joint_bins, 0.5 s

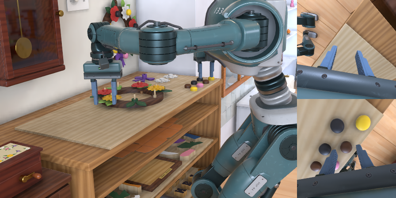R joints 60 129 -98 119 -88 53 -121, 126 -552 49, 0 0 -100, -94 -34 0, 46. L joints 90 42 -90 98 -90 90 -32, 477 181 145, 0 0 -100, 100 2 0, 46. Torso joints 334. Base. Camera 235 1350 492, 9 -96 -28, -100 -8 -4

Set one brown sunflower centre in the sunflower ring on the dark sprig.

127 117 113 123 119 111 136 108 128 128 128 128 128 128 128 106 128 128 128 128
